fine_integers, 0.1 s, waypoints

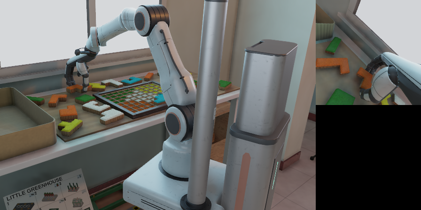R 758 -218 55, -1 -1 -100, 100 -9 -1, 63, tips 21 23 177, 34 107 178, 9 107 178, -14 57 90, -30 56 81. Base. Camera -340 865 570, 47 -80 -37, -85 -52 4
75808,-21808,5547,23139,21238,-173,6324,2134,2262,17662,3387,10736,17804,909,10698,17783,-1391,5690,8990,-2980,5601,8121,0,0,0

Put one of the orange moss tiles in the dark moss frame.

75813,-21823,9202,23217,21131,-187,4880,2227,4300,17288,3278,9628,17626,898,9592,17489,-1383,5812,8327,-2978,5802,7571,74,2,0
